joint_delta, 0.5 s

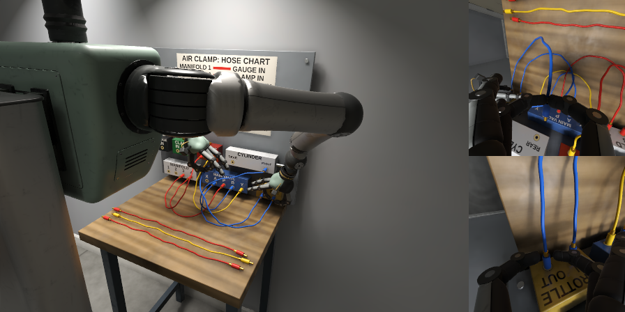R joints 84 49 -116 81 -39 12 37, 602 -280 50, 17 34 -92, -1 94 35, 18, tips 0 -19 129, 23 102 129, 0 17 131, -23 102 129. L joints 95 19 -102 112 -59 -5 93, 451 -61 197, 8 -34 -94, -1 94 -34, 0, tips 0 11 129, 23 -78 145, 0 -7 131, -23 -77 145. Torso joints 868. Base. Camera -295 -495 604, 85 37 -37, 41 -91 3

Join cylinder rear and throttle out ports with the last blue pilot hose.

R546596482616481472496498t500502500i500500500m500501499r500501499 L499443486403520523470500t500490493i500500500m500517488r500499500 T497 B500500500
